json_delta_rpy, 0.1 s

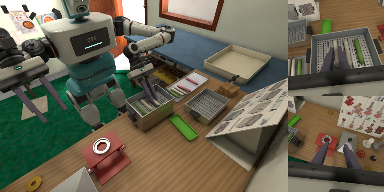R 449 -316 271, 66 7 -74, 10 -99 0, 52. L 510 70 103, 65 -8 -75, -12 -99 0, 16. Base. Camera 858 -307 600, -54 49 -68, 69 72 -3

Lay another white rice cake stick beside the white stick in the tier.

{"left": {"position": {"x": 0.4, "y": 0.1, "z": -1.0}, "grip": 0.19}}
